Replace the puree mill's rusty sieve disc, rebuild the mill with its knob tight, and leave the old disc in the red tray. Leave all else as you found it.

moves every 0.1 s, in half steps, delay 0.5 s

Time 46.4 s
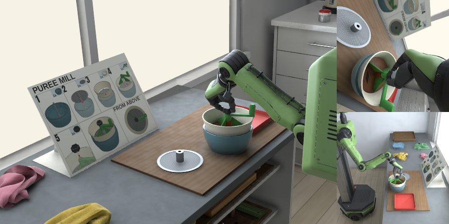C523 R539652613542578546416514552013t516526624i516564625m506545562r490543556e592641539

R502498501t500502500i500498500
R502496501t500499500i500501500
R502494501501500498500t500498500i500502500
R502492501495508502500t499497499i500503499
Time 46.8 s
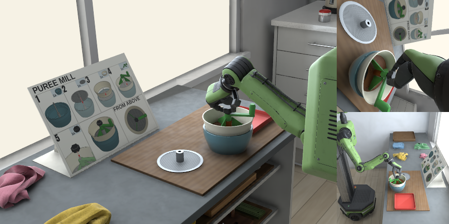C523 R539652613541575552413515547014t516525624i516564625m506545562r490543556e592642538

R500492504485524509500t499493500i500507500m500499502r500499502
R499494506476538513500i500510500m500499506r500499505
R499494508475548517500t500496500i500507500m500500507r500497506
R500496509475556522500t499500500i500503500m500500506r500498506
R502496510476564524500m500500506r500499505
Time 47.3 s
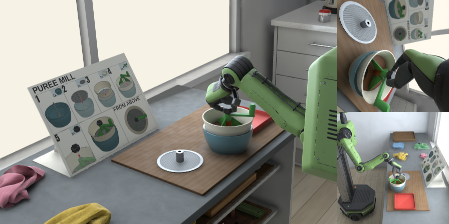C523 R539651613542576550414516548018t516523624i515567625m506545562r490543556e592641539

R505496509477574527500
R507498508481582531500m500500503r500501502
R507498508487590534500
R509498504491596533500r500500501
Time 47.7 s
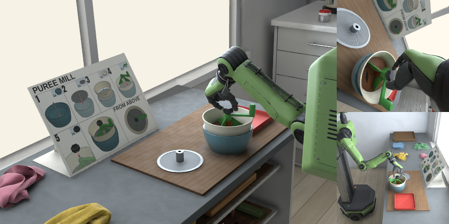C523 R539651613542589519433517572028t516517624i515576625m506544569r490540562e584635544

R510500502496598533500
R511500501503596532500
R510500498508590530500
R509500495513580530500
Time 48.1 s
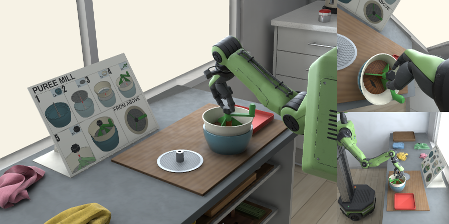C523 R539651614521597485483519597027t515518624i515576625m506544574r490540565e581628549

R508502493516564527500
R505502494515544520500
R502502495518530519500
R502504495522526523500
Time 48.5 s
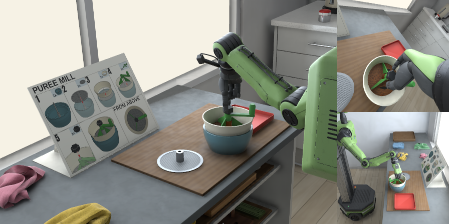C523 R540651614483597484546522586027t515518624i515576625m506544574r490540566e582628550

R502504495520520520500
R502500496510508511500
hold
R498502499500500500500
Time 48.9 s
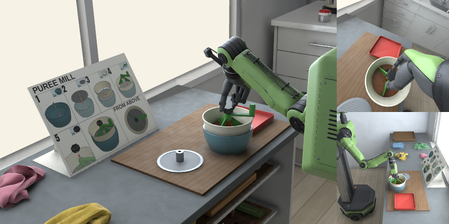C523 R540651614465594503570524568027t515518624i515576625m506544574r490540566e587633547

hold
R500500500
R502500501502500501500t500505500i499496500
R502502501506502505500
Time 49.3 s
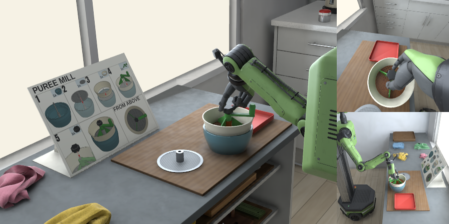C523 R540651613456588518574525562027t515518624i515576625m506544574r490540566e592637544

R501504498t500505500i500496500
R500502500498500499500t500504500i500496500
R500502500495498496500t500504500i500496500
R498502499t500504500i500496500
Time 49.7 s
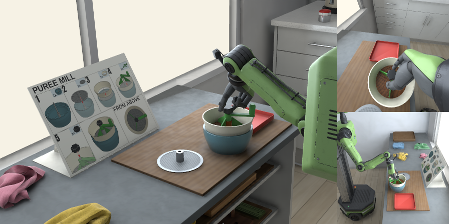C523 R540651613456588518574525562027t515518624i515576625m506544574r490540566e592637544

R497500501495496496500t500505500i500496500
R498500504486490487500t500502500i500501500
R496500505478484481500t501507498i501494499r500500499
R496498505480482482500t501514496i502486497m500500497r500500497
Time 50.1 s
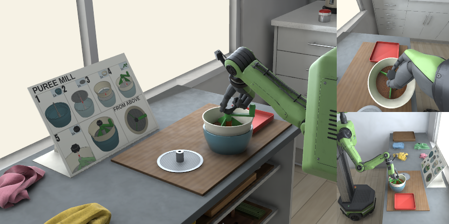C523 R540652614455587520574525562018t515524625i515571625m506544574r490540566e593637544

R498498505483480484500t502520494i503480494
R498498505485474484500m500500497r500500497
R496498505484460482500t502520494i503481494m500500497r500500497
R493498506484442477500m500500497
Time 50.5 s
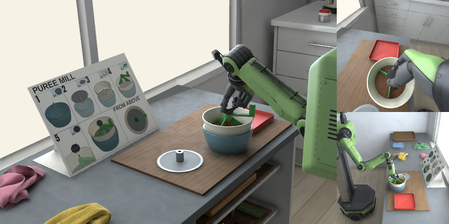C523 R540652613461591510573524564016t515526625i515570625m506544574r490540566e588634546

R491498505486424474500m500500497r500500497
R489498504489412471500
R488500501494404471500m500500497r500501497
R490500498499400469500
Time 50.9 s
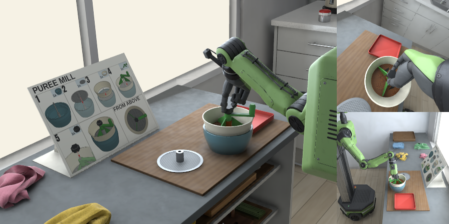C523 R540652614473596492563524574013t515527624i516567625m507544571r490540562e583629549

R491500496505400469500
R490500493510404469500m500501497r500501498
R493500492513412471500
R495502491517422473500
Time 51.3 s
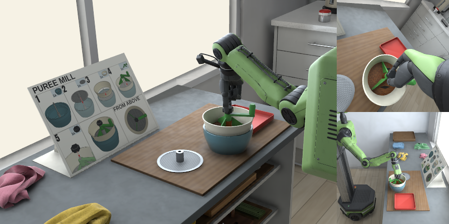C523 R540652614509596475507524597014t515527624i516567625m507544567r490540559e579626550

R495502491520434476500
R497502492521444479500
R499502493521454483500
R500502496519462487500
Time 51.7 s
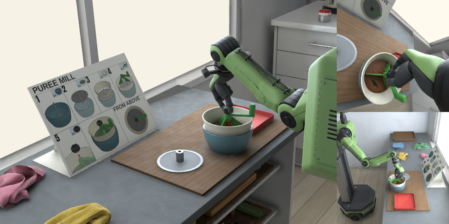C523 R539652614539592497452524584014t516527625i516567625m507545564r490542557e580630547

R500502496516474490500
R499502497507486494500
hold
R499500502
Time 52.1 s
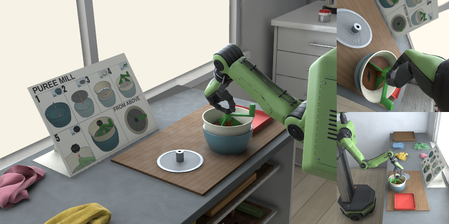C523 R539652613548582532421524557014t517527625i516567625m507545563r490542556e585637542

hold
Rt500512497i501491498r500501500
R500498500t500501500i500499500r500501500
Rt500499500i500501500r500499500
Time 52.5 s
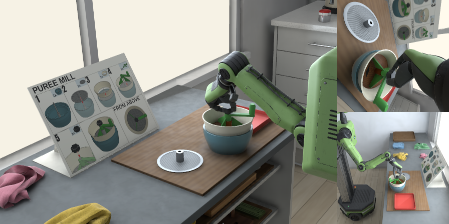C523 R539652613546575547414524545014t517526625i516566625m507545563r490542556e588639540

R500496500t500498500i500503500r500499500
R499494502494510504500t500497500i500504500
R500492504485526509500t499493499i500506500m500499502r500500502
R499494506478542514500t498494499m500499506r500499505
R500496509476554520500i499503500r500499507
R502496510477564522500m500500506
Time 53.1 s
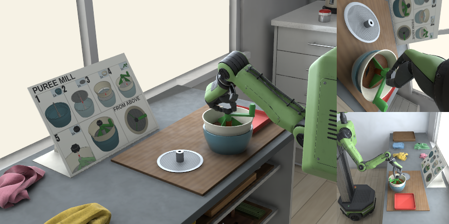C523 R539651613546576546415524546018t517524625i516569625m507545563r490542556e588639540

R505496509479572526500t499500500i499501500m500500506r500500505
R506498507483580527500
R507498508486590531500
R508498506492598532500
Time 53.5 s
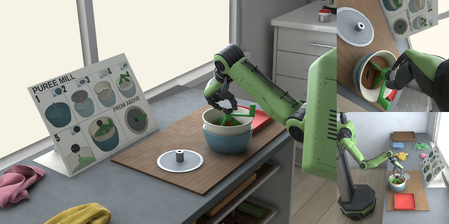C523 R539651613547585521428524565026t516518624i516574625m507544568r490541561e582634545

R510498502498602532500m500500501
R511500501504600530500
R510500498508596530500
R509500495514586528500
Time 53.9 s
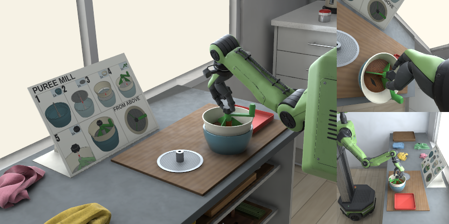C523 R539651614529594484473524593027t515517624i515575625m507544573r490541565e579627550

R509500495518572528500
R507500494520556524500
R504502495518536519500
R502504495517524516500
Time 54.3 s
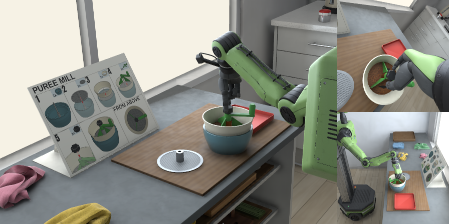C523 R540651614489597478539524589027t515517624i515575625m507544574r490541565e581626550

R502504495521522521500
R502504495521518521500
hold
hold
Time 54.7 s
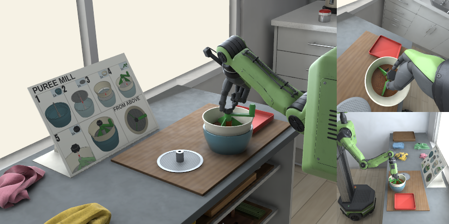C523 R540651614466594501569524568027t515517624i515575625m507544574r490541565e586632548

R497500501500500500500
R498500499
hold
R501500498502500501500t500505500i500496500
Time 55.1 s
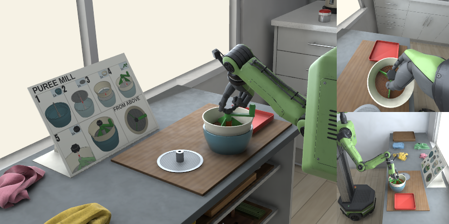C523 R540651613456588518574524563027t515517624i515575625m507544574r490541565e592637544

R500502500503502503500
R501504503505502504500i500496500
Rt500503500i500496500
R501502498502500501500t500503500
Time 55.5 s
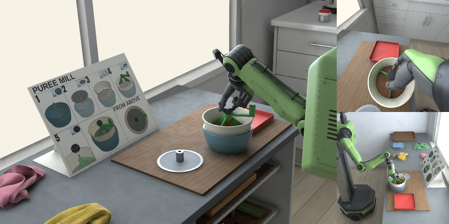C523 R540651613456588518574524563027t515517624i515575625m507544574r490541565e592637544

R499502497502500501500t500503500i500496500
R497502501494496495500t500503500i500501500
R496500505478486481500t500504500
R495498506470478473500t500505499i501494499m500500499
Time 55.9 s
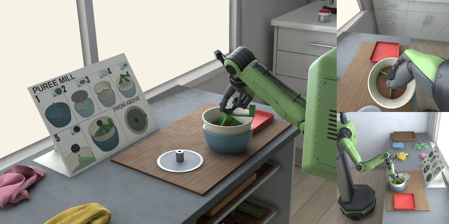C523 R540652614454587521574524562019t515523624i515571625m507544574r490541565e593637543

R495498506477476478500t501511497i502485497m500500497r500500498
R498498505482470481500t501518495i503478494r500500497
R496498505481456478500m500500497
R493498506481438474500t502519495m500500497r500500497
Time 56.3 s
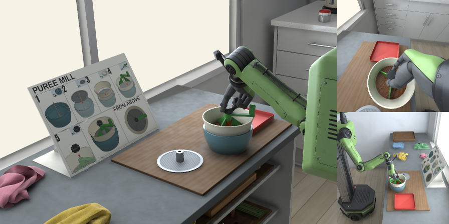C523 R540652614459590513573524564017t515525624i515571625m507544574r490541565e590635545

R489498504485418471500m500500497r500500497
R490498502490404469500m500500497
R489498499494396469500m500500497r500501497
R488498497502394468500
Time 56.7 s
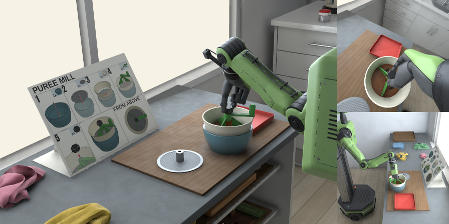C523 R540652614476596489559524577015t515526624i515568625m507544571r490541563e583629549

R490498493507394466500m500500497r500501497
R493500492513400466500
R493500490519412469500
R496500489521424472500m500501498r500501499
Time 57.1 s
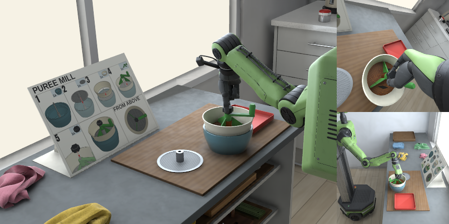C523 R539652614518596478493524597015t516526624i515567625m507544567r490541559e579626550

R497502492522434475500
R499502493523446479500
R499502493520458485500
R500502496516470490500t498520494
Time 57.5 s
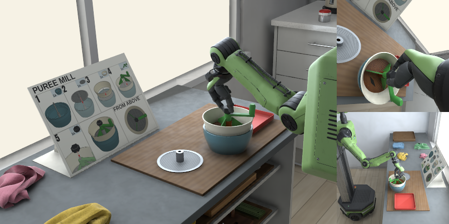C523 R539652614544590507440523577015t517526624i515567625m507544564r490542557e581631546

R501500498509486495500
hold
hold
R500498500t499511497i501491498
